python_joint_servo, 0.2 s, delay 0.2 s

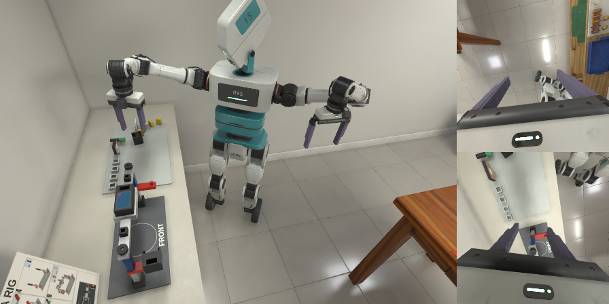R joints 122 48 -100 73 -74 110 18, 503 -359 362, 0 -1 -100, -13 99 -1, 77. L joints 168 79 -135 111 -66 115 -119, 316 415 348, 0 0 -100, 48 -88 0, 128. Torso joints 398. Base. Camera 1190 236 989, -72 -18 -67, -28 96 4
right.servo_j([2.125, 0.840, -1.748, 1.266, -1.297, 1.912, 0.310])
right.gripper.move(0.077)
left.servo_j([2.925, 1.377, -2.349, 1.940, -1.153, 2.013, -2.081])
left.gripper.move(0.128)
torso.move(0.398)
base.move(0.000, 0.000, 0.000)

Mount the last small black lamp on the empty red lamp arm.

right.servo_j([2.109, 1.016, -1.735, 1.466, -1.334, 1.891, 0.076])
left.servo_j([2.925, 1.376, -2.348, 1.940, -1.152, 2.013, -2.080])
